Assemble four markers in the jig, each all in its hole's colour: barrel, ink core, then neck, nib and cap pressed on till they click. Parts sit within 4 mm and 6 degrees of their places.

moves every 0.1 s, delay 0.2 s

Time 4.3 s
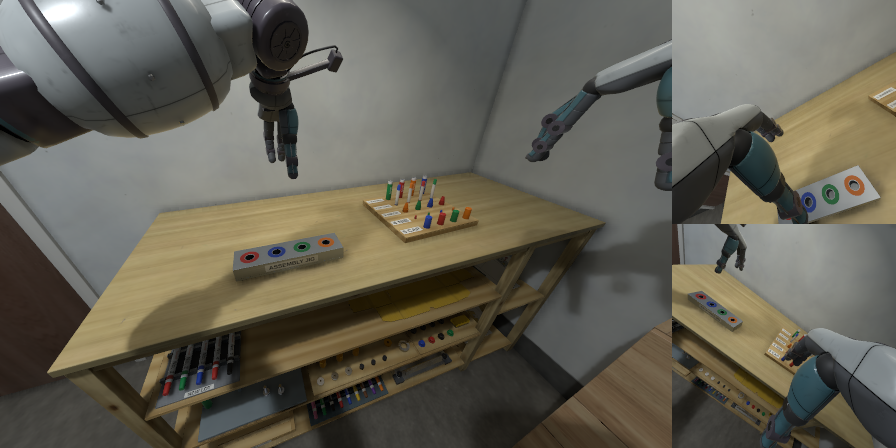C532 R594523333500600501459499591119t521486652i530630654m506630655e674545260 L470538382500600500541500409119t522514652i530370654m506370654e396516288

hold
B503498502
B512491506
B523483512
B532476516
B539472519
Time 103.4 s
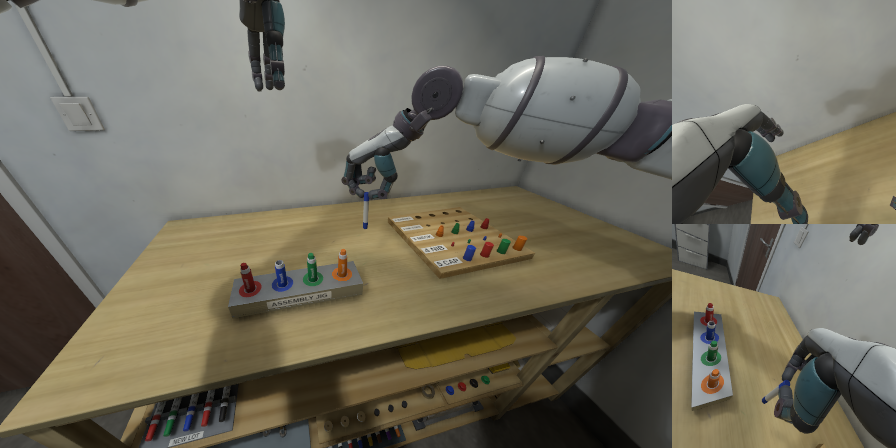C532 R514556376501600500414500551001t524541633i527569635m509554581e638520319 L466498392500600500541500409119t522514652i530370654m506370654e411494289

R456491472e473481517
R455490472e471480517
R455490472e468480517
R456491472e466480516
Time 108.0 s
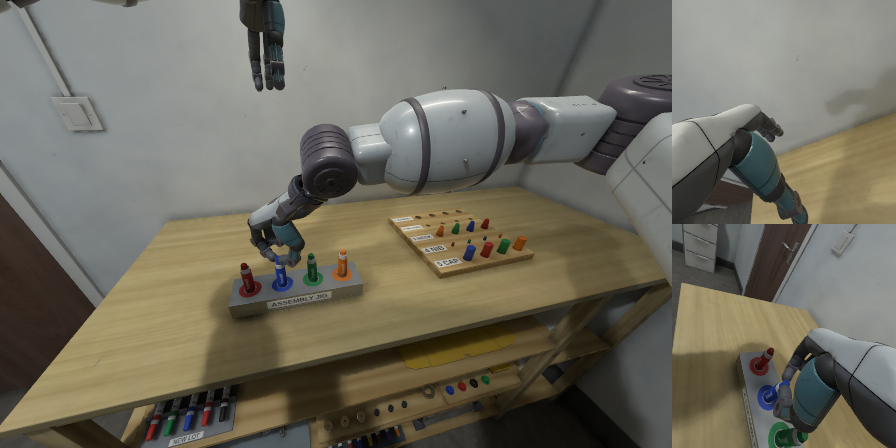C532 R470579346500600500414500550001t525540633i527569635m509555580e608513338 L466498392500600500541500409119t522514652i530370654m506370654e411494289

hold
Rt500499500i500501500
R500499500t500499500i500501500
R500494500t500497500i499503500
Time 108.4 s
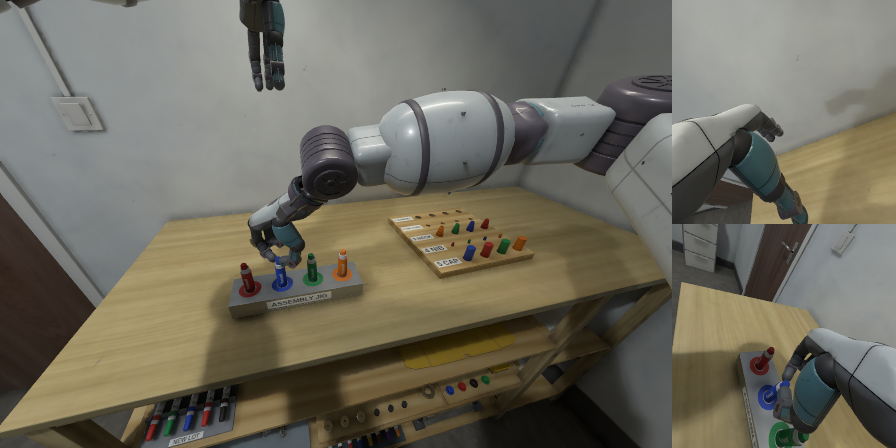C532 R470579346500600500414500550003t525539633i527571636m509555580e608513338 L466498392500600500541500409119t522514652i530370654m506370654e411494289

R501487501t500494500i499508500m500499504
R507479504t500491501i499512499m500500507e508497495
R516476507t500490502i499512500m500500507
R530484513t500490501i499511500m500500507
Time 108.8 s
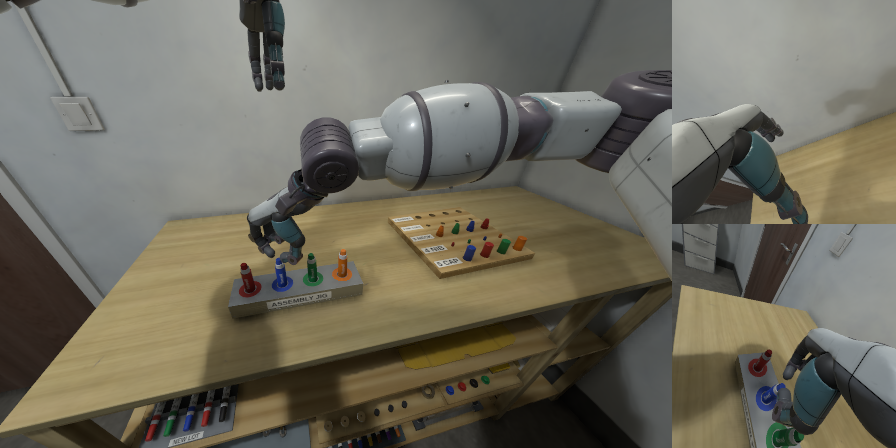C532 R471574347500600500414500550013t524533634i526579635m509555584e609511337 L466498392500600500541500409119t522514652i530370654m506370654e411494289

R542494519t500495499m499499505
R549501522t500499498m499500504e544520477
R550504522t500502499m500500502e544522475
R550506522e540522474
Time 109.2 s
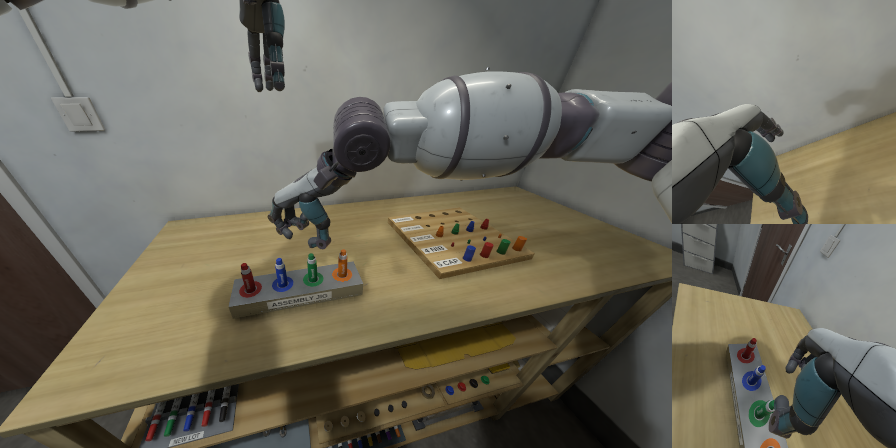C532 R490570355500600500414500550026t524525633i525590635m508554592e625516329 L466498392500600500541500409119t522514652i530370654m506370654e411494289

R549505522e535520474
R550506522e533519473
R550505523e531520473
R550505523
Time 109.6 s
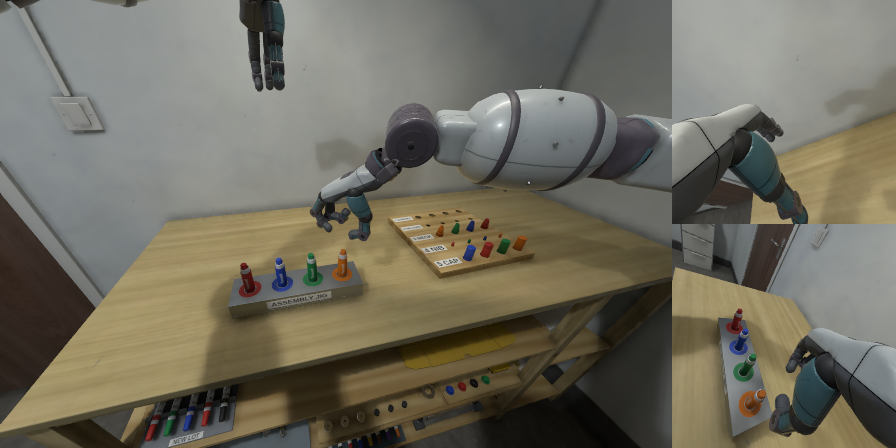C532 R512573365500600500414500550025t524527633i525590635m509554593e641525317 L466498392500600500541500409119t522514652i530370654m506370654e411494289

R550506523
R549506522
R549505522
R550505522
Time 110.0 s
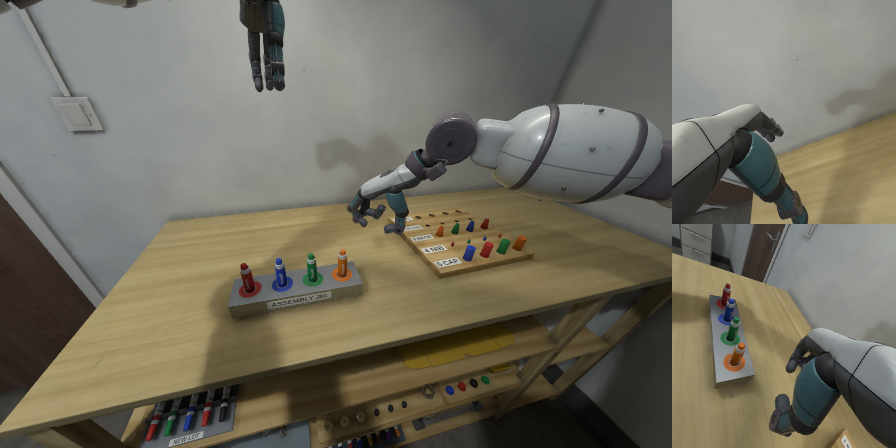C532 R531575373499600500414500550025t524527633i525590635m509554593e652533305 L466498392500600500541500409119t522514652i530370654m506370654e411494289

R550506522
R550506523
R550505523
R550505523
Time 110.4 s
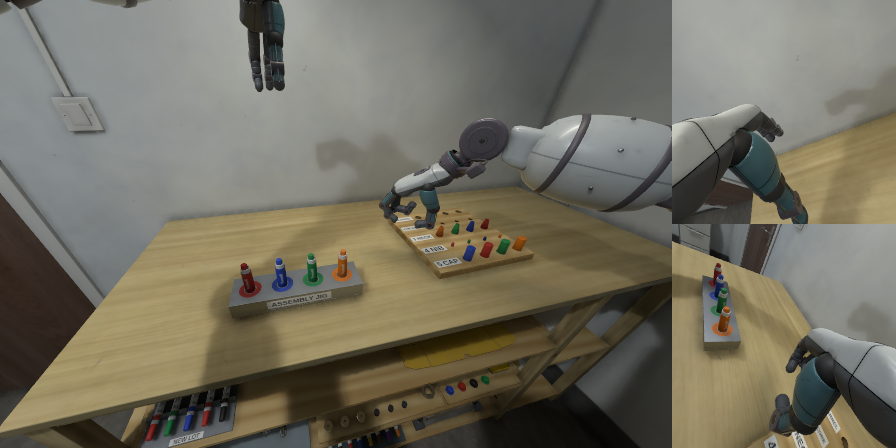C532 R553577383499600500414500550025t524527633i525590635m509554593e659538296 L466498392500600500541500409119t522514652i530370654m506370654e411494289

R549505522
R550505522
R550505523
R550506523
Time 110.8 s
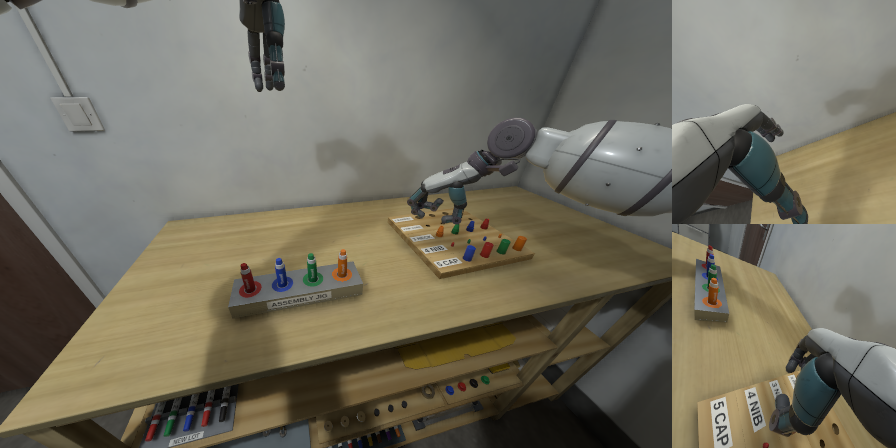C532 R575579392499600500414500550025t524527633i525590635m509554593e662541291 L466498392500600500541500409119t522514652i530370654m506370654e411494289

R549506522
R549505522
R550505523
R550505523
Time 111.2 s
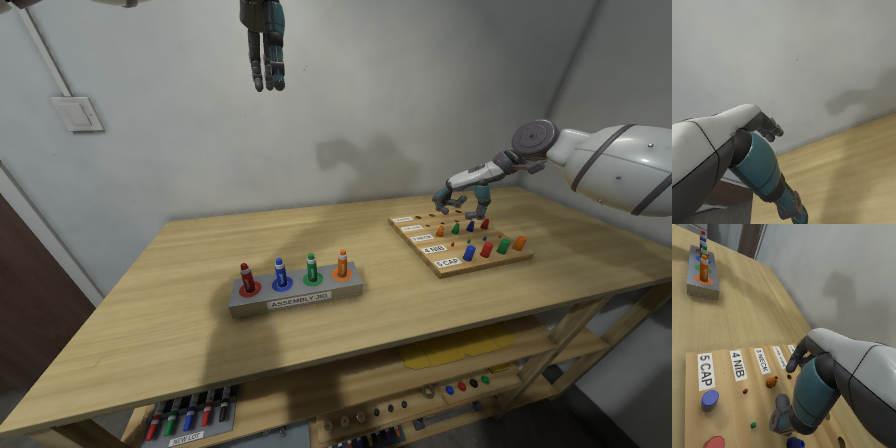C532 R596582402499600500414500550025t524527633i525590635m509554593e663543289 L466498392500600500541500409119t522514652i530370654m506370654e411494289

R549506523
R547508521
R542510519
R529513513
